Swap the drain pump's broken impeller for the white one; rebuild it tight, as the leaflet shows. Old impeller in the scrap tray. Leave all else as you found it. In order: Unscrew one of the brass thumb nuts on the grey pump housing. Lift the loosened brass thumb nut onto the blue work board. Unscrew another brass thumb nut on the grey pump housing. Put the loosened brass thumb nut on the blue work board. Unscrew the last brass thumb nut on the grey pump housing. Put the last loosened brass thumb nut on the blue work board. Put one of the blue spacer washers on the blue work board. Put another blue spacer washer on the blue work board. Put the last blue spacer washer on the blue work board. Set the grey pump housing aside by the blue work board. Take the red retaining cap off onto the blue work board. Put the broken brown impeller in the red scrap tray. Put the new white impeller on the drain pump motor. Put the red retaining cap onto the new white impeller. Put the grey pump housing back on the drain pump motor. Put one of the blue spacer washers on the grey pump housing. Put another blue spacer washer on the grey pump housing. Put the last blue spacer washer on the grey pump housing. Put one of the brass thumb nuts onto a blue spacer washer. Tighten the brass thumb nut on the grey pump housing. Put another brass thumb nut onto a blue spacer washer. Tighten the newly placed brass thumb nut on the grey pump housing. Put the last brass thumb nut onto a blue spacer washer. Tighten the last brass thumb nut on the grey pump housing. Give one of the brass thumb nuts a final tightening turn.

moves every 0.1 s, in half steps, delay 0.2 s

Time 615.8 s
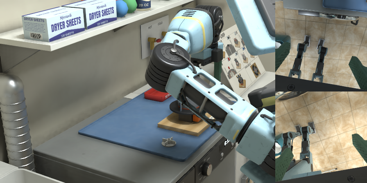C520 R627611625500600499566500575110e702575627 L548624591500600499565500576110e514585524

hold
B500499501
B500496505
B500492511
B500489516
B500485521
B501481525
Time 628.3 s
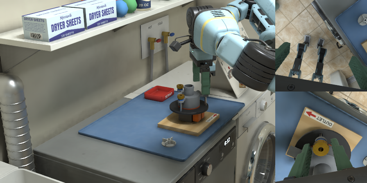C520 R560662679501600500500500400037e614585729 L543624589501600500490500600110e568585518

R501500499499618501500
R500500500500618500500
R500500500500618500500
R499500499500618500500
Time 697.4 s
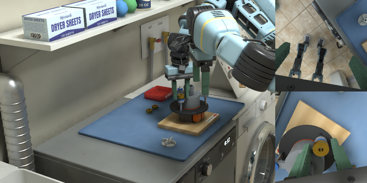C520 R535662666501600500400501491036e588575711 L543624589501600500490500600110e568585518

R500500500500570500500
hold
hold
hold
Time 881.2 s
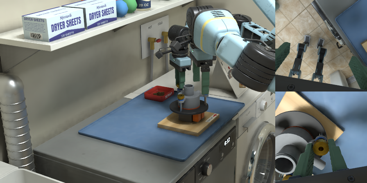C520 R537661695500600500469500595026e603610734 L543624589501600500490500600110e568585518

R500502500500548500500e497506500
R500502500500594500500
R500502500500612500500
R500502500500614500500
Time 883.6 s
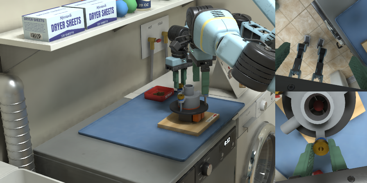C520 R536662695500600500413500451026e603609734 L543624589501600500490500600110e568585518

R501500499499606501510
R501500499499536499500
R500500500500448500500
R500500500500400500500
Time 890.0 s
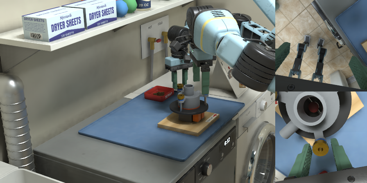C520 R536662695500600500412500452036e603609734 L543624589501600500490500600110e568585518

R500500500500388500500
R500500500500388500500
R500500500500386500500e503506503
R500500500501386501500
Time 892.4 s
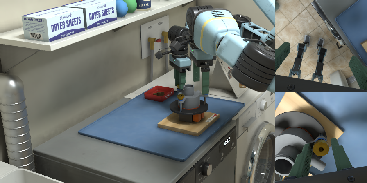C520 R537662695500600500469500595036e603611734 L543624589501600500490500600110e568585518

R500500500500612500500
R500500500500612500500
R500500500500614500500e499508501
R500500500499614501500
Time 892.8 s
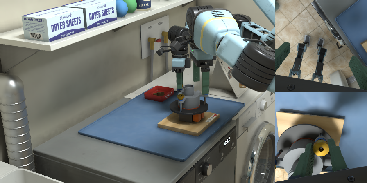C520 R537662695500600500525500597027e603610734 L543624589501600500490500600110e568585518

R500500500499614501500
R500500500499612501500
R500500500499612501500
R500500500499614501500
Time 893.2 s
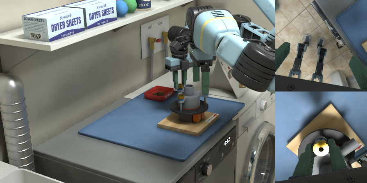C520 R537662695500600500594500535027e603611734 L543624589501600500490500600110e568585518

R500500500499614501500
R500500500500614500500
R500500500500614500500e501502501
R500500500500612500500
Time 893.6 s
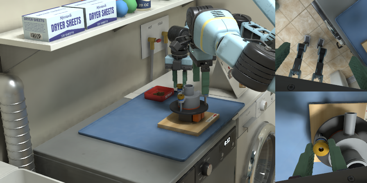C520 R537662695500600500593500462027e603610734 L543624589501600500490500600110e568585518

R500500500500612500500
R500500500500614500500
R500500500500614500500e501502501
R500500500500614500500
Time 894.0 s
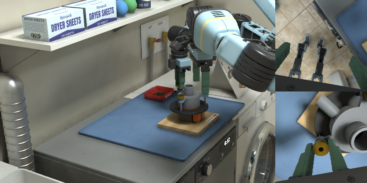C520 R537662695500600500522500402027e603609734 L543624589501600500490500600110e568585518

R500500500500614500500
R500500500500612500500
R500500500500612500500e501502501
R500500500500614500500
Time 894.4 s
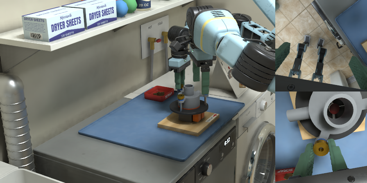C520 R537662695500600500450500414027e603609734 L543624589501600500490500600110e568585518

R500500500500614500500
R500500500500612500500
R500500500500606500510e501502501
R500500500500538500500
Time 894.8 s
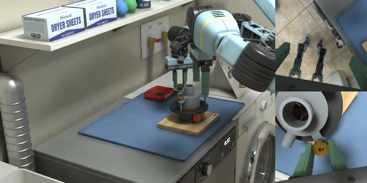C520 R537662695500600500400500491027e603609734 L543624589501600500490500600110e568585518

R500500500500448500500
R500500500500398500500
R500500500500386500500
R500500500500386500500
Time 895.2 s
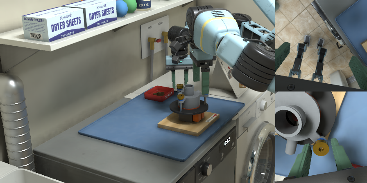C520 R537662695500600500400500506037e603609734 L543624589501600500490500600110e568585518

R500500500500388500500e497506500
R500500500500388500500
R500502500500386500500
R500500500501386501500
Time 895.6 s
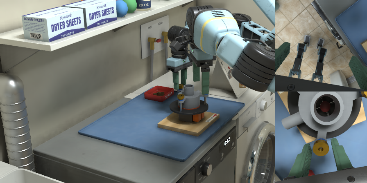C520 R537662695500600500438500421037e603609734 L543624589501600500490500600110e568585518

R500500500500388500500
R500500500500388500500
R500500500500386500500e497508500
R500500500500386500500
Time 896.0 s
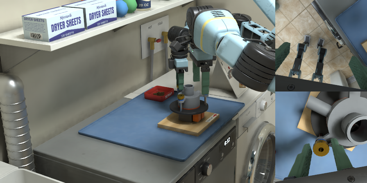C520 R537662695500600500518500402037e603609734 L543624589501600500490500600110e568585518

R500500500500388500500
R500498500500388500500
R500500500500386500500
R500500500500386500500
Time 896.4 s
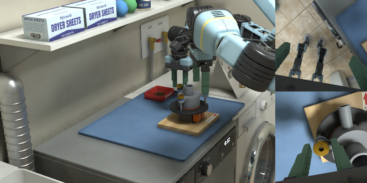C520 R536662695500600500586500449037e603610734 L543624589501600500490500600110e568585518

R500500500500386500500
R500500500500386500500e497506500
R500500500500388500500
R500502500500388500500
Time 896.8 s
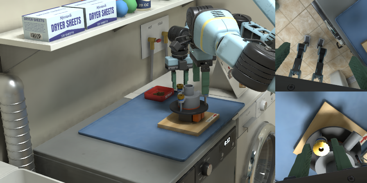C520 R536662695500600500598500522037e603610734 L543624589501600500490500600110e568585518

R500500500500386500500
R500500500500386500500
R500500500500388500500
R500500500501388501500e497506500
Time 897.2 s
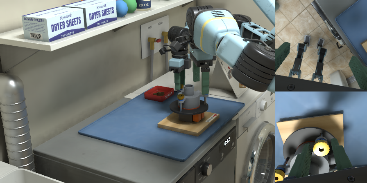C520 R537662695500600500538500593037e603610734 L543624589501600500490500600110e568585518

R500500500501416501500
R500500500501462499500
hold
R500500500500500500500
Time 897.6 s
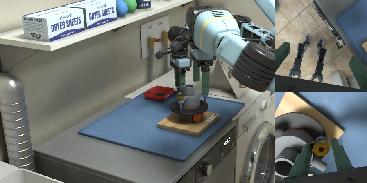C520 R537662695500600500473500596037e603611734 L543624589501600500490500600110e568585518

R500500500500502500463
R500500500500530500500
R500500500500576500500
R500500500499604501500
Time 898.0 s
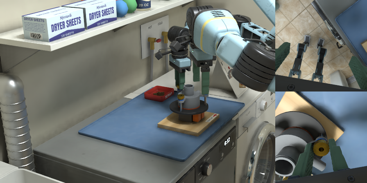C520 R537662695500600500472500596027e602611734 L543624589501600500490500600110e568585518

R500500500499612501500
R500500500500614500500
R500500500500614500500e501502501
R500500500500612500500
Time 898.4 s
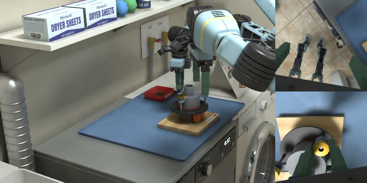C520 R536662695500600500537500593027e603610734 L543624589501600500490500600110e568585518

R500500500500612500500
R500500500500614500500
R500500500499614501500e500502500
R500500500499614501500
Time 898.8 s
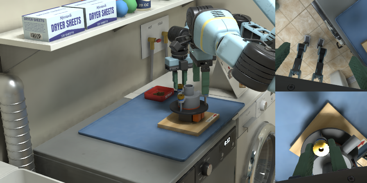C520 R537662695500600500597500523027e603610734 L543624589501600500490500600110e568585518

R500500500500614500500
R500500500500612500500e501502501
R500500500500612500500
R500500500500614500500
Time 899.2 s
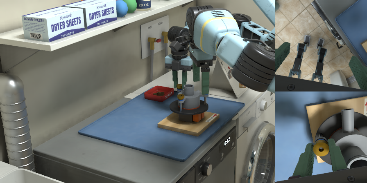C520 R537662695500600500581500442027e603609734 L543624589501600500490500600110e568585518

R500500500500614500500
R500500500500614500500
R500500500500614500500e497506500
R500500500500612500500
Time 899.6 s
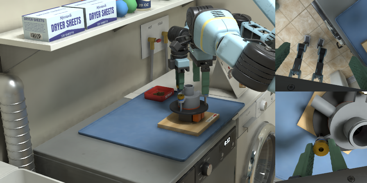C520 R537662695501600500509500400027e603609734 L543624589501600500490500600110e568585518

R500500500500612500500
R500500500500614500500
R500500500500614500500
R500500500500614500500
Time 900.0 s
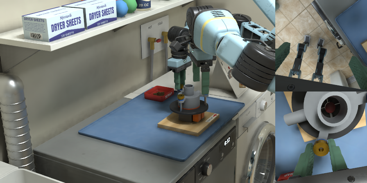C520 R537662695501600500431500427027e603610734 L543624589501600500490500600110e568585518

R500500500500614500500
R500500500500612500500e501502501
R500500500500570500510
R500500500500482500500
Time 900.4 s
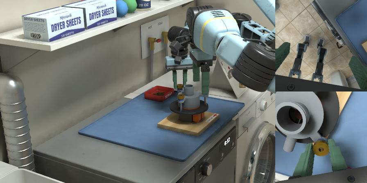C520 R537663695500600500400500494027e603609734 L543624589501600500490500600110e568585518

R500500500500412500500
R500500500500388500500
R500500500500388500500e501504501
R500500500501388501500
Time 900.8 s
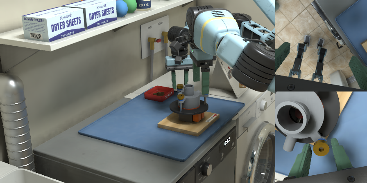C520 R537663695500600500402500482037e603609734 L543624589501600500490500600110e568585518

R500500500500386500500
R500498500500386500500
R500500500500386500500e497506500
R500500500500388500500
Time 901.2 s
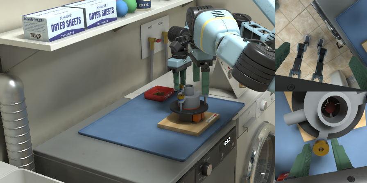C520 R537662695500600500440500420037e603609734 L543624589501600500490500600110e568585518

R500502500500388500500
R500500500500386500500
R500500500500386500500
R500500500500388500500
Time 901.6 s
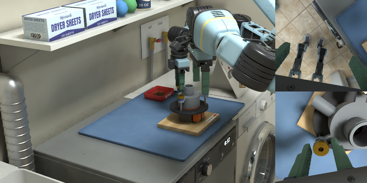C520 R537663695500600500521500402037e603610734 L543624589501600500490500600110e568585518

R500500500500388500500e497506500
R500500500500386500500
R500500500500386500500
R500498500500386500500
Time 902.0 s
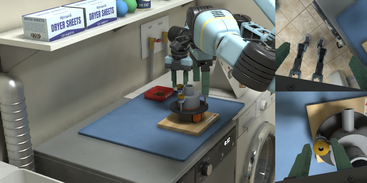C520 R537662695500600500592500461037e603610734 L543624589501600500490500600110e568585518

R500500500500388500500
R500502500500388500500
R500500500500386500500e501504501
R500500500500386500500
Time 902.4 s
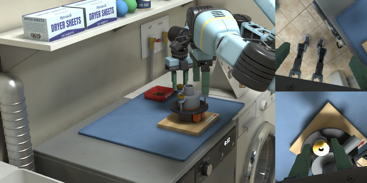C520 R537662695500600500594500534037e603610734 L543624589501600500490500600110e568585518

R500500500500388500500
R500500500500388500500
R500500500500386500500e497506500
R500500500501400501500
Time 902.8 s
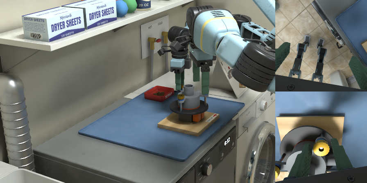C520 R537663695500600500536500593037e603610734 L543624589501600500490500600110e568585518

R500500500501444501500
R500498500500482500500
R500500500
hold
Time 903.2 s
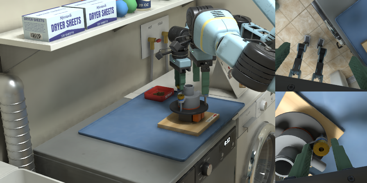C520 R537662695500600500470500595037e603611734 L543624589501600500490500600110e568585518

R500500500500514500463
R499500501500556500500
R499500501500592500500
R500500500500606500500
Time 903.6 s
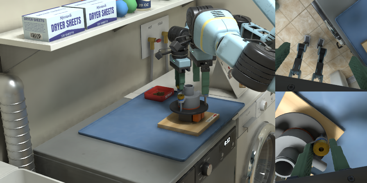C520 R537662695500600500473500596031e603611734 L543624589501600500490500600110e568585518

R500500500500610500500
R500500500500610500500e496502499
R500500500500608500500
R500500500500608500500
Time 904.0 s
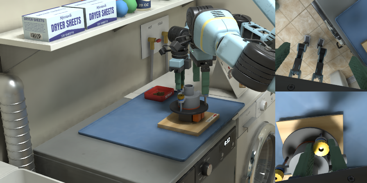C520 R537662695500600500546500589027e603610734 L543624589501600500490500600110e568585518

R499500499500610500500
R499500499500610500500
R500500500499608501500
R500500500499608501500e501506501
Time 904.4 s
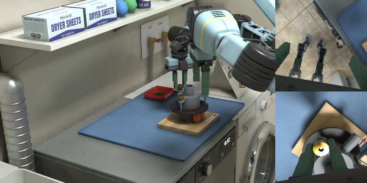C520 R537663695500600500599500517027e603610734 L543624589501600500490500600110e568585518

R499500499500610500500
R499500499500610500500
R499500499499608501500
R499500499499608501500
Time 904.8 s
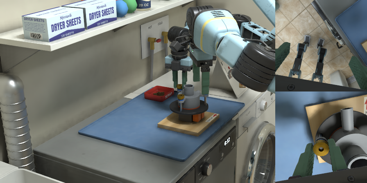C520 R537663695500600500585500448027e603610734 L543624589501600500490500600110e568585518

R499500501500608500500e501502501
R497500500500610500500
R497500500500610500500
R497500500500608500500
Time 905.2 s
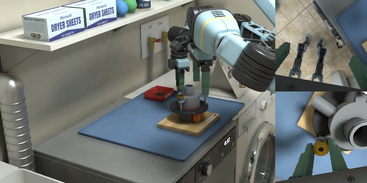C520 R537663695500600500510500401027e603610734 L543624589501600500490500600110e568585518

R499500501500602500500e501502501
R499500501500586500500
R499500501500572500500
R497500500500564500500
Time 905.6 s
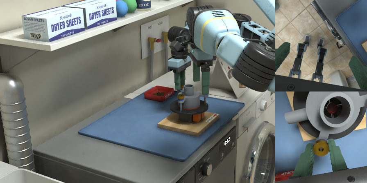C520 R537663695501600500437500422027e603609734 L543624589501600500490500600110e568585518

R497500500500562500500
R499500501501564501500
R499500501501558501500e501504501
R500500500500542500500
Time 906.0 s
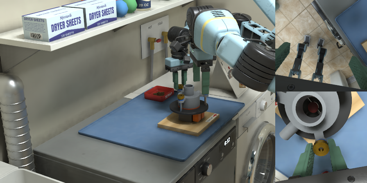C520 R537663695501600500408500460027e603609734 L543624589501600500490500600110e568585518

R499500499499528501500
R499500499500522500500
R499500499500522500500
R499500499500522500500
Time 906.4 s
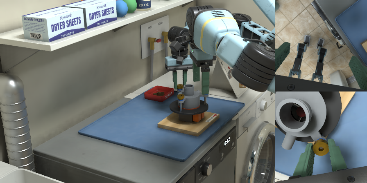C520 R537663695500600500401500488026e603609734 L543624589501600500490500600110e568585518

R499500499499522501500
R499500499499522501500
R499500499500522500500
R499500499500522500500
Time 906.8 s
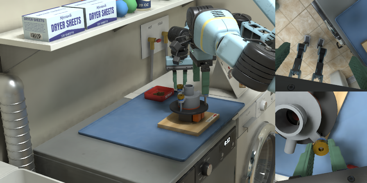C520 R537663695500600500400500503026e603609734 L543624589501600500490500600110e568585518

R499500499500522500500
R499500499499524501500
R500500500500494500500
hold
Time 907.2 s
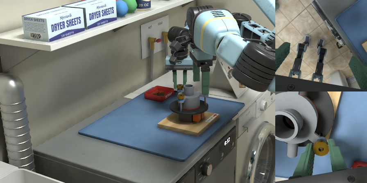C520 R537663695500600501402500518026e603609734 L543624589501600500490500600110e568585518

hold
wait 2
R500500500500498500514
R500498500
R500484500499498501500
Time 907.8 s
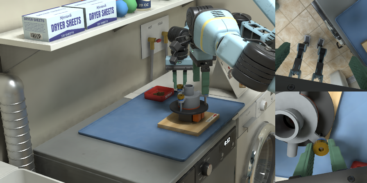C520 R537663695500600500401500515026e603609734 L543624589501600500490500600110e568585518

R501468499499492501500
R508458494500464500500
R517456488501432499500
R528464482501412499500
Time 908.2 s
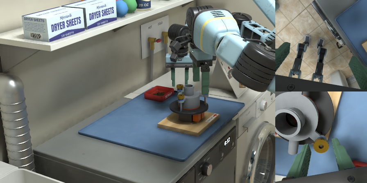C520 R537659695500600500401500512040e603608734 L543624589501600500490500600110e568585518

R539474476500406500500
R544484473500400500500
R544492470501396499500
R546500469501396499500e509516505
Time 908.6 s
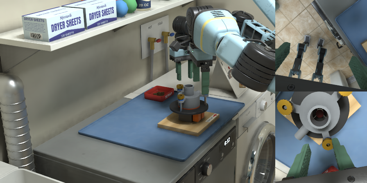C520 R542651691500600500411500454040e605607734 L543624589501600500490500600110e568585518

R546504469500396500500
R546510472499398499500
R543514472499402499500
R535520478501408499500
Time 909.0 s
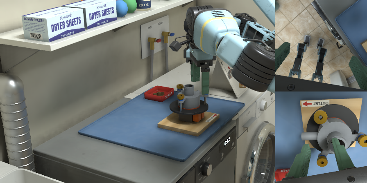C520 R552651684500600501471500404040e608610735 L543624589501600500490500600110e568585518

R524522484501418499500
R512514493499450499500
hold
R500500500500498500500
